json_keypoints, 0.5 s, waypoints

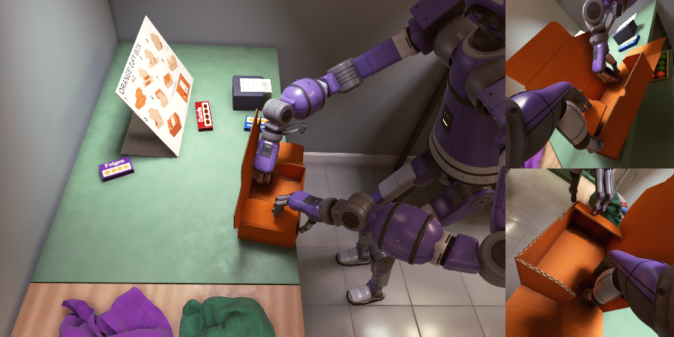R 535 -18 820, -3 -5 -100, 47 88 -6, 0, tips 15 40 123, 19 53 125, 4 49 122, -11 46 119. L 502 181 894, 28 -5 -96, -63 74 -22, 65, tips 16 -7 124, 21 -87 125, 4 -86 125, -12 -83 122. Base. Camera 729 719 1773, -12 -63 -77, -99 12 6
{"right": {"points": [538.2, -11.8, 939.4, 529.9, -26.4, 820.1, 539.2, -8.8, 819.0], "thumb": [15.4, 39.5, 123.5], "index": [19.3, 52.7, 125.2], "middle": [3.9, 48.6, 122.0], "ring": [-11.3, 46.2, 119.1]}, "left": {"points": [468.5, 187.1, 1008.8, 475.5, 212.9, 884.4, 528.9, 150.0, 903.2], "thumb": [16.2, -6.9, 124.3], "index": [21.1, -86.8, 125.3], "middle": [4.1, -86.4, 125.4], "ring": [-12.1, -82.7, 122.0]}, "base": [0.0, 0.0, 0.000]}

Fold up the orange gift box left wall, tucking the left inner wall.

{"right": {"points": [536.4, -13.5, 923.8, 524.2, -28.2, 804.9, 533.7, -10.2, 803.4], "thumb": [20.0, 73.7, 104.1], "index": [19.5, 31.5, 114.7], "middle": [4.9, 40.1, 119.2], "ring": [-11.8, 46.9, 119.5]}, "left": {"points": [497.8, 179.1, 1019.1, 495.1, 232.7, 900.7, 538.9, 143.3, 901.1], "thumb": [15.2, 0.1, 124.3], "index": [20.8, -95.7, 125.4], "middle": [4.1, -92.6, 125.3], "ring": [-12.1, -93.7, 121.9]}, "base": [0.0, 0.1, 0.000]}
